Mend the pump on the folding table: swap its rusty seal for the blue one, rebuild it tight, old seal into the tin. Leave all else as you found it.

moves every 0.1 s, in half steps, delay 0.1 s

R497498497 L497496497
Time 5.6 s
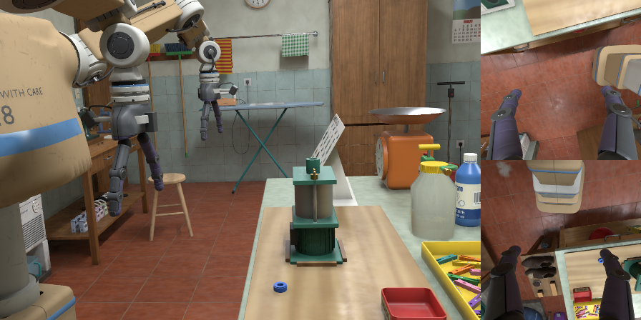C511 R456548441500600500528500596126t500426646i500574647e440467392 L476547613500600500472500404126t500575646i500426647e463462561

R501496488500498500500
R505492470500496500500e494482482
R513486446500490500500e487460462
R522480419500486500500e478444447
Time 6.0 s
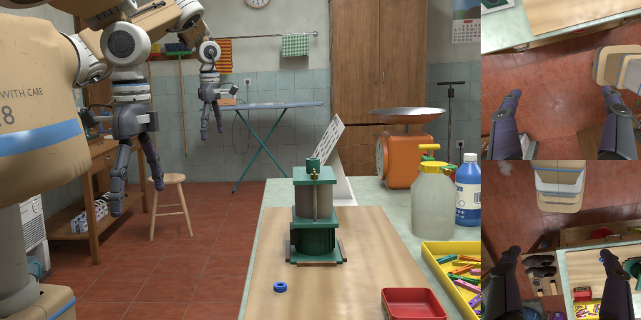C511 R458547436500600500525500597126t500426646i500574647e439463387 L476547613500600500472500404126t500575646i500426647e463462561

R528476404500482500500e476452437
R531474392500482500500e476466430
R531474392500482500500e477478433
R533472391500480500500
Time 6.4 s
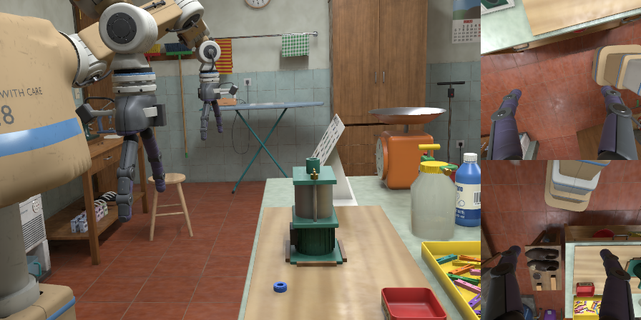C511 R466542413500600500510500599126t500426646i500574647e434455372 L476547613500600500472500404126t500575646i500426647e463462561

R532474395500480500500
R531474390498480500500
R531474390498480500500
R531474392498482500500
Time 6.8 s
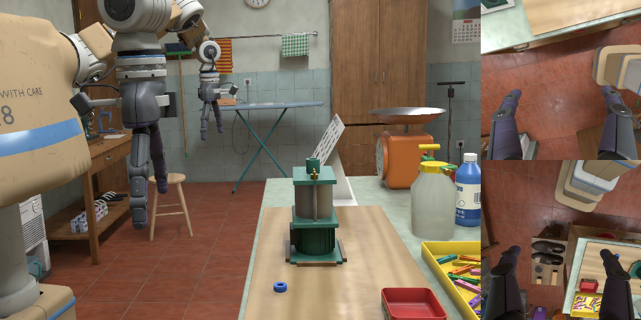C511 R473537390500600501496499600126t500426646i500574647e429453361 L476547613500600500472500404126t500575646i500426647e463462561

R533474391498482500500
R533474393498480500500
R529476398498480500500
R528476402499482498500
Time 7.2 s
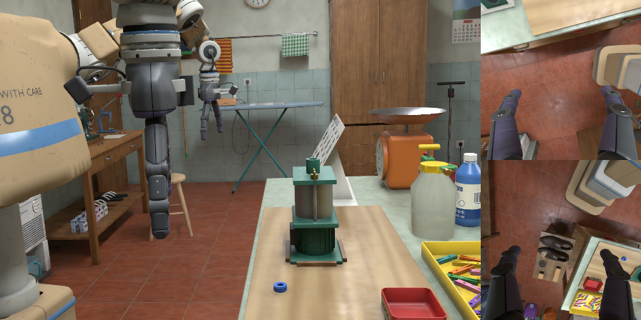C511 R479533371499600501484499599126t500426646i500574647e426452357 L476547613500600500472500404126t500575646i500426647e463462561

R522480417499486498500
R517484440498490500500
R508490467498494500500
hold
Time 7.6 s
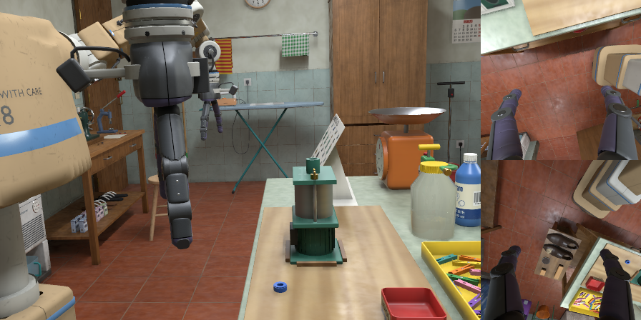C511 R483530358500600501476499597126t500426646i500574647e427452358 L476547613500600500472500404126t500575646i500426647e463462561

R497498497
hold
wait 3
R492498498
hold
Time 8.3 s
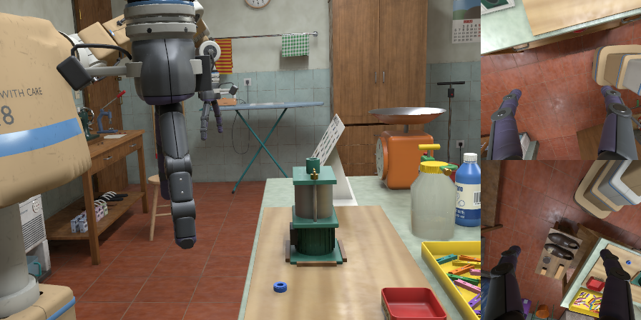C511 R484530358500600500476500597126t500426646i500574647e427452357 L476547613500600500472500404126t500575646i500426647e463462561

hold
hold
hold
R496506499 L496502499
R496520499e513536499 L496518499e491504502
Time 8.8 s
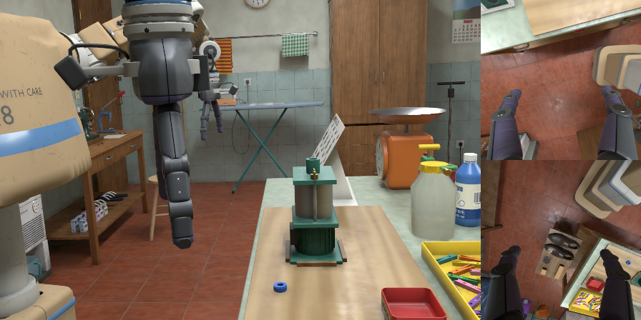C511 R483530358500600500476500597126t500426646i500574647e426452357 L476547613500600500472500404126t500575646i500426647e463462561

R496536499e516562496 L497534497e485510501
R494546499e516576494 L499544498e484522500
R496544499e515568498 L499542498e487528501
R494538499e511558505 L498536500e487526501
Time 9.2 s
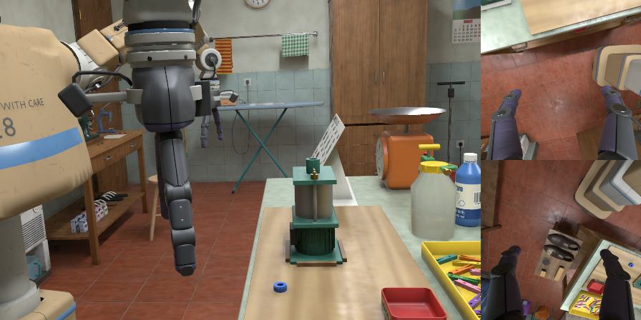C511 R483538358500600500476500597126t500426646i500574647e429465354 L476555613500600500472500404126t500575646i500426647e460466562

R496518499e506530508 L498516500e488512499
Le494502499
hold
R494500499
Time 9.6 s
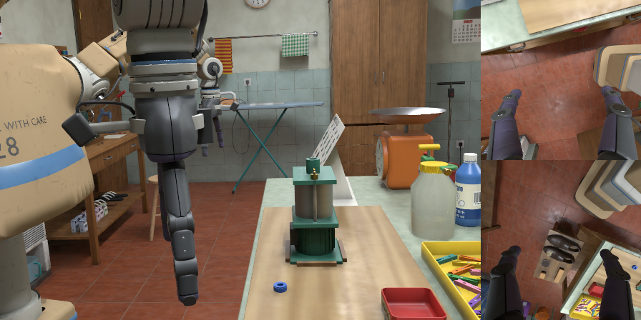C511 R483541358500600500476500597126t500426646i500574647e429468355 L476558613500600500473500404126t500575646i500426647e458467562

hold
hold
B500503501
B501509504
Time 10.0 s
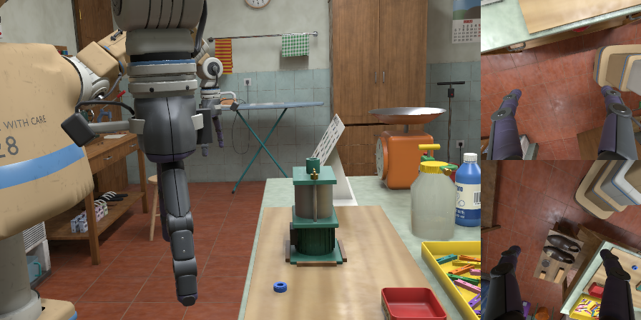C511 R483541358500600500476500597126t500426646i500574647e429468355 L476559613500600500473500404126t500575646i500426647e458467562

B503516508
B505524512
B506533515
B506540519
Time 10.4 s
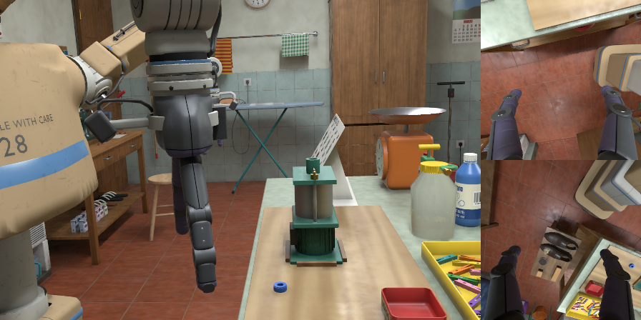C511 R489541367500600500474500596126t500426646i500574647e436468365 L475558622500600500475500403126t500575646i500426647e459467573

B507548523
B508553525
B510560528
B510564530
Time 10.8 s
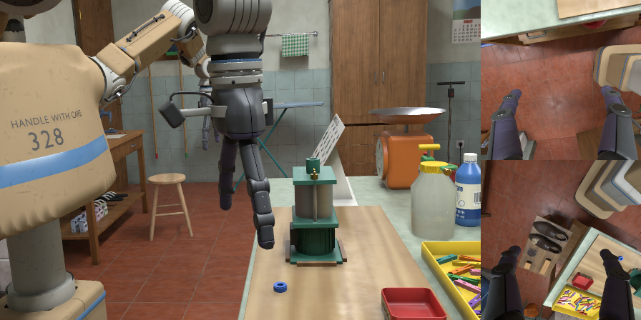C511 R503541393500600500467500595126t500426646i500574647e451468389 L472558646500600500481500402126t500575646i500426647e459467598

L498498500 B510568532
B510570533
B511574535
B511575536
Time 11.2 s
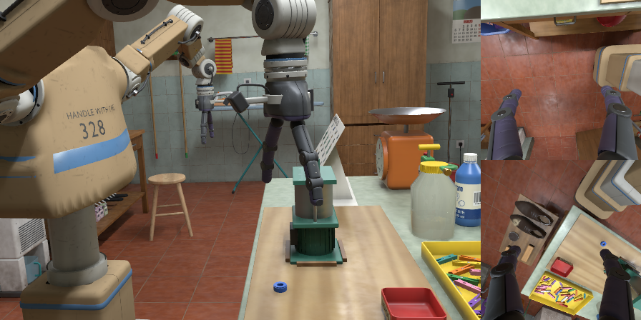C511 R519541430500600500459500591126t500426646i500574647e469468422 L466558680500600500491500400126t500575646i500426647e457467631

B511574535
B511573534
B511572534
B510569533
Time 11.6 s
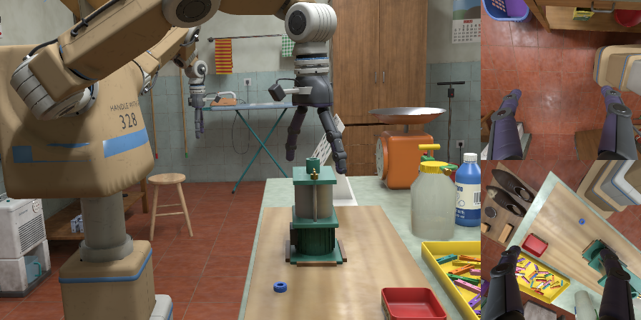C511 R533541472500600500450500586126t500426646i500574647e484468458 L455559715500600500501500400126t500575646i500426647e451467665

B510564530
B509562529
B508556527
B508550524
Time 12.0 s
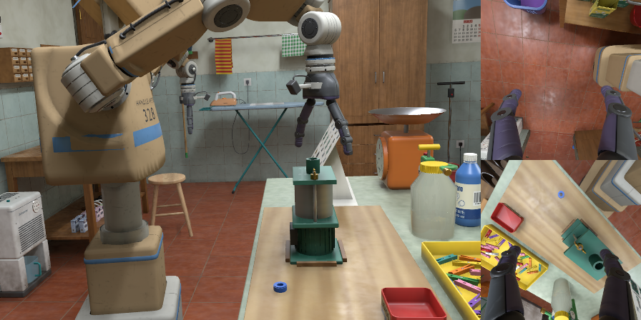C511 R542541509500600500442500582126t500426646i500574647e493468490 L443559744500600500509500400126t500575646i500426647e444467693

B507542520
B506536517
B505528513
B503520509
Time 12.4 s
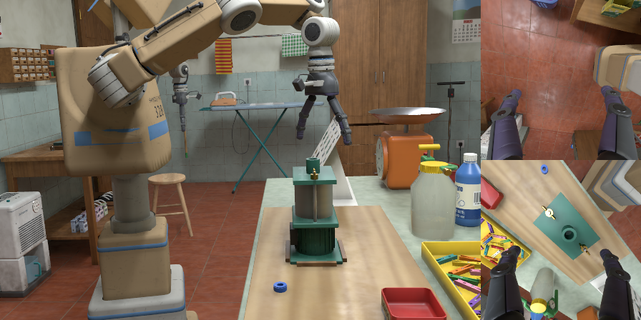C511 R546541533500600500438500579126t500426646i500574647e498468509 L434559762500600500515500401126t500575646i500426647e438466709

B502511505
hold
hold
hold
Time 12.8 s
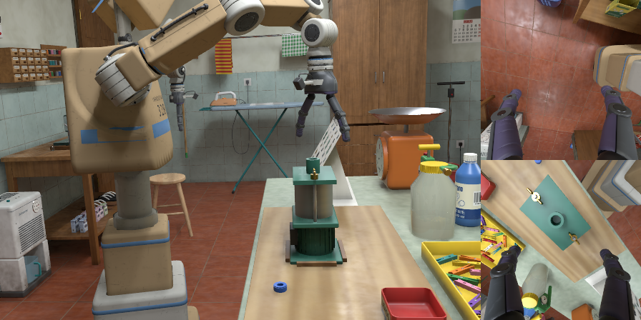C511 R547541539500600500437500578126t500426646i500574647e499468512 L432558767500600500516500401126t500575646i500426647e437466712

hold
hold
hold
hold
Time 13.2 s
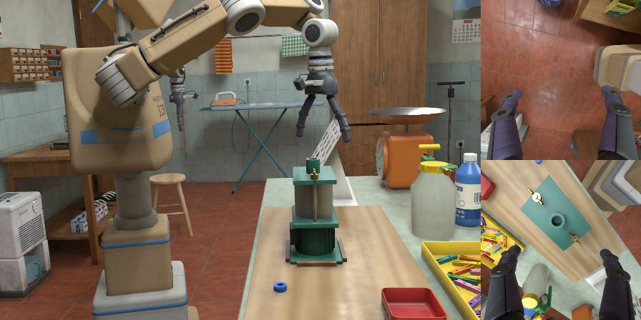C511 R547541539500600500437500578126t500426646i500574647e499468513 L432559767500600500516500401126t500575646i500426647e437467712

hold
R496514499t500510500i500490500
R493528502t500512500i500488500e503506497
R493534502t500511500i500489500e501504494
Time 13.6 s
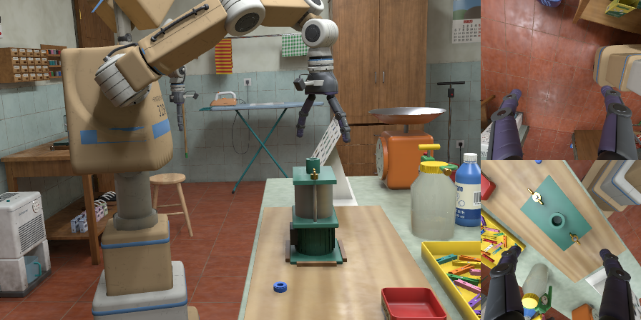C511 R546544539500600500437500578114t500434647i500565647e499469512 L432559766500600500516500401126t500575646i500426647e437467712

R494530501t500508499i500490499e501502496
R494518499t500506500i500491500
Rt500505500i500496500
R497498497t500502501i500494501
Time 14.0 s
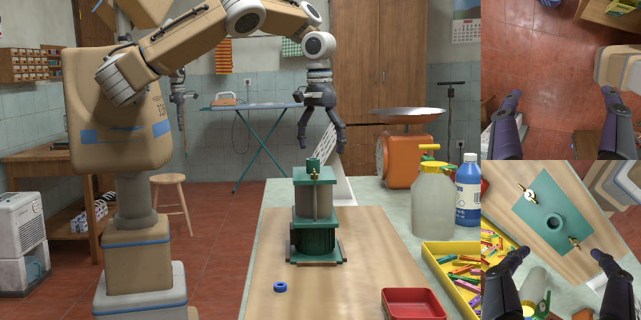C511 R546549540500600500437500578095t500443646i500555647e499469511 L432559766500600500516500401126t500575646i500426647e437467712

Rt500516501i500469498
Rt500501500i500499500
R497500495t500506499i500495499
R495508486t500494499i500515500
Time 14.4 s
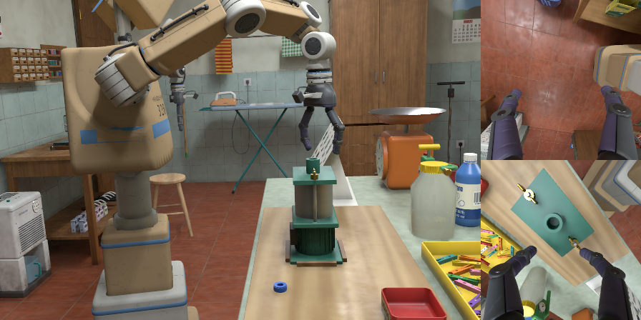C511 R546549540500600500437500578075t500450647i500542647e499469510 L432559766500600500516500401126t500575646i500426647e437467712

R495518478i500509499
R494526474
R496532476
R496530484
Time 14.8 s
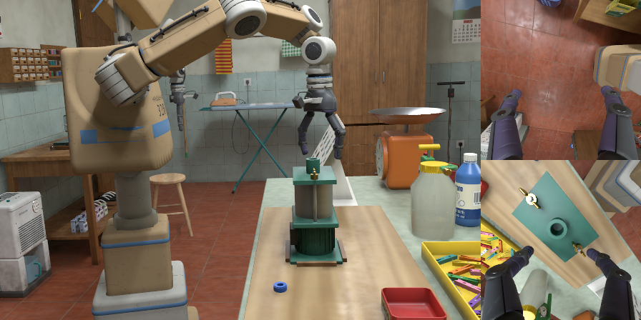C511 R545553536500600500437500578089t500447646i500552647e500472506 L432559766500600500516500401126t500575646i500426647e437467712

R496526491
R499514485
R504504474
R513500472
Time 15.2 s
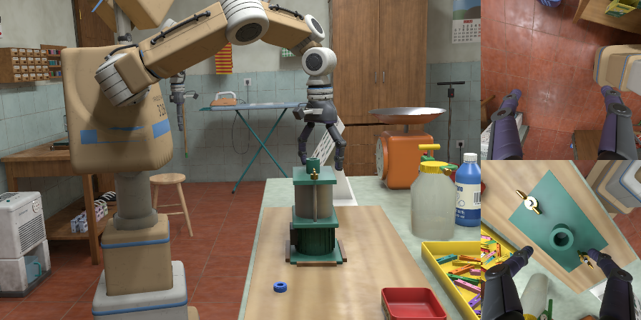C511 R546558533500600500437500578090t500446646i500553646e501474503 L432559767500600500516500401126t500575646i500426647e437467712

R520498478
R523498489
R527496498
R526496511
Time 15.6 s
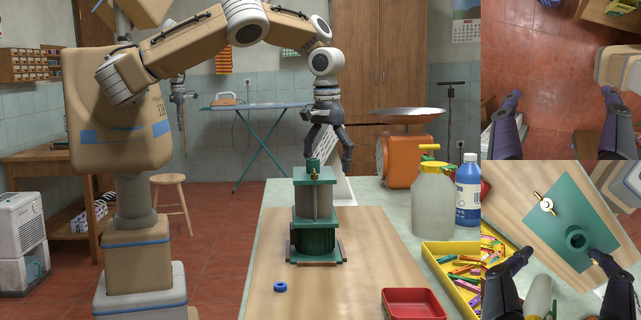C511 R550558530500600500437500578093t500446646i500556646e502475507 L432559766500600500516500401126t500575646i500426647e437467712

R522498518500500498500i500496501
R514498526i500496501
R505498530
R493498529
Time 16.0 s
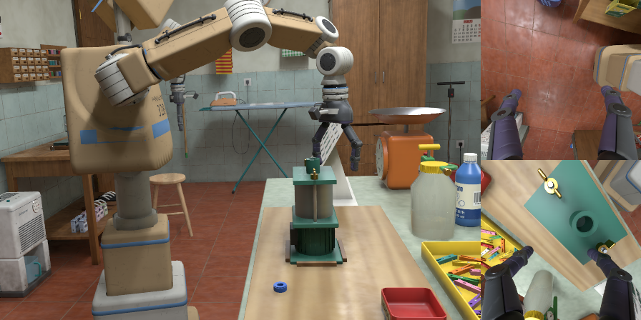C511 R554558534500600500437500577087t500446646i500550647e503477514 L432559766500600500516500401126t500575646i500426647e437467712

R481498526500500500500i500503500
R473500518
R469500509i500506500
R468498496i500507499
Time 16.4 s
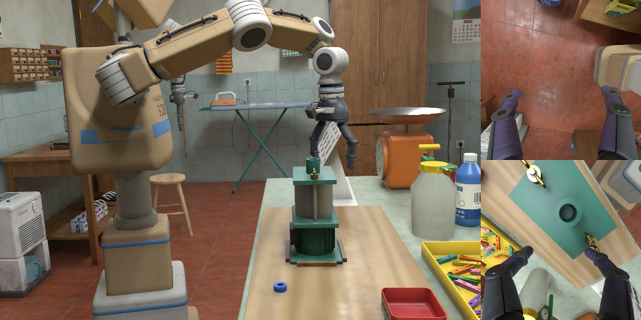C511 R551558539500600500436500577085t500446646i500548647e503476513 L432559767500600500516500401126t500575646i500426647e437467712

R468496486i500508499
R473498475
R479498468i500505499
R488498464
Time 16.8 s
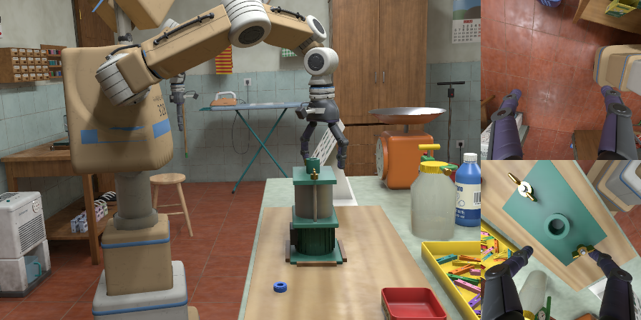C511 R546558537501600500437500577093t500446646i500556646e501475505 L432559767500600500516500401126t500575646i500426647e437467712

R498498465i500499500
R510498469i500496500
R520498476i500494501
R526498486i500492501
